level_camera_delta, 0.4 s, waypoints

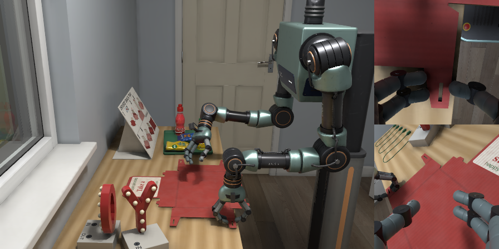R 39 609 1349, -25 60 -76, -75 38 55, 44, tips 0 -31 145, 12 30 146, -12 30 146. L 157 730 1086, 0 100 0, 100 0 -3, 24, tips 0 23 130, 12 -20 131, -12 -16 131. Base. Camera 1485, 0 32 95, 100 -1 0

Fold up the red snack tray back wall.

R500564504499502501501t500500500i500500500m500500500 L500500500500500500485t500483490i500514492m500515491
